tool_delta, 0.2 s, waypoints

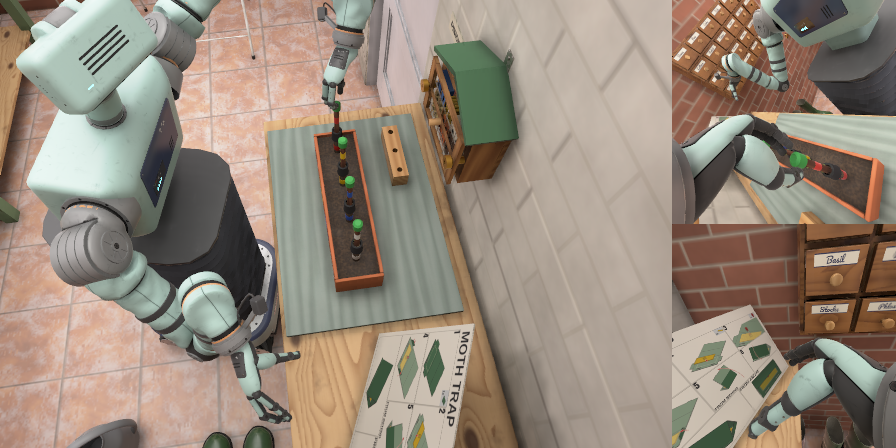R -92 813 102, 74 66 -9, -14 2 -99, 81, tips 13 -10 103, 18 89 104, 3 90 105. L -13 787 702, 6 100 -2, 39 0 92, 27, tips 12 -20 104, 20 -59 105, 6 -59 105. Base. Camera 1857, -2 90 44, 100 2 0

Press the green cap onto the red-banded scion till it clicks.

R500500500500500500500 L499514498500506500499t500500500i500500500m500499500 B500500500
